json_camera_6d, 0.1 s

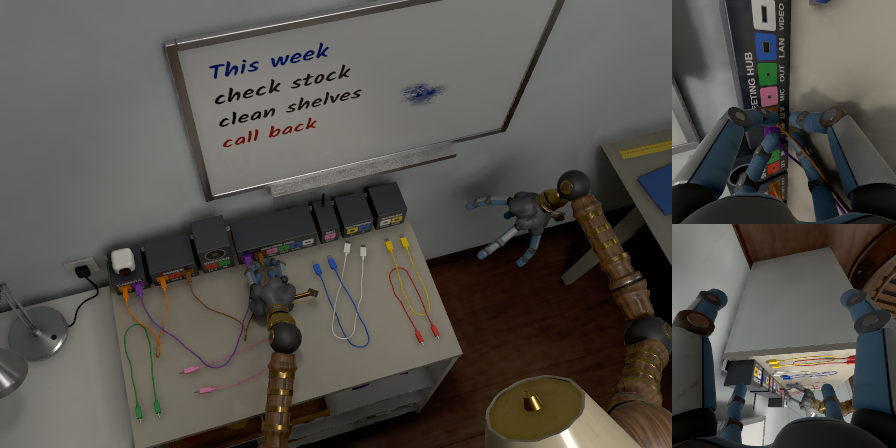R 462 28 1893, -53 45 71, -51 50 -70, 195, tips 0 -110 179, 109 0 179, 0 109 179, -109 0 179. L -205 133 1866, -28 -54 80, 74 41 53, 29, tips 0 24 179, 24 0 179, 0 -24 179, -24 0 179. Base. Camera 1755, 4 -47 -88
{"right": {"position": [0.462, 0.028, 1.893], "rotation": [0.675, 0.737, 0.040, -0.508, 0.504, -0.698], "gripper": 0.195, "thumb": [0.000, -0.110, 0.179], "index": [0.109, 0.000, 0.179], "middle": [0.000, 0.109, 0.179], "ring": [-0.109, 0.000, 0.179]}, "left": {"position": [-0.205, 0.133, 1.866], "rotation": [0.610, -0.738, -0.290, 0.743, 0.405, 0.533], "gripper": 0.029, "thumb": [0.000, 0.024, 0.179], "index": [0.024, 0.000, 0.179], "middle": [0.000, -0.024, 0.179], "ring": [-0.024, 0.000, 0.179]}, "base": [0.000, 0.000, 0.000]}

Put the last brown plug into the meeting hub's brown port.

{"right": {"position": [0.462, 0.028, 1.892], "rotation": [0.675, 0.736, 0.040, -0.509, 0.505, -0.698], "gripper": 0.195, "thumb": [0.000, -0.110, 0.179], "index": [0.109, 0.000, 0.179], "middle": [0.000, 0.109, 0.179], "ring": [-0.109, 0.000, 0.179]}, "left": {"position": [-0.205, 0.131, 1.866], "rotation": [0.610, -0.738, -0.290, 0.743, 0.405, 0.533], "gripper": 0.018, "thumb": [0.000, 0.019, 0.179], "index": [0.019, 0.000, 0.179], "middle": [0.000, -0.018, 0.179], "ring": [-0.019, 0.000, 0.179]}, "base": [0.000, 0.000, 0.000]}
